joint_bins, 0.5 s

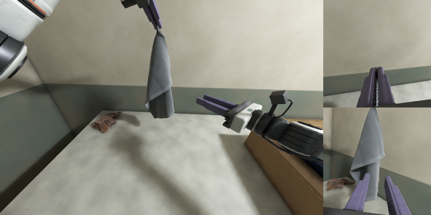R joints 72 69 -74 125 -165 14 69, 557 -118 1159, 75 66 -4, 66 -75 0, 34. L joints 121 14 -69 55 69 -78 44, 685 78 1415, 84 -20 -50, -10 -97 22, 5. Torso joints 367. Base. Head 6 32. Camera 159 9 1358, 85 8 -52, 10 -100 0

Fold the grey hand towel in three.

128 128 128 128 128 128 128 68 128 128 128 128 128 128 128 14 128 128 128 128 128 128
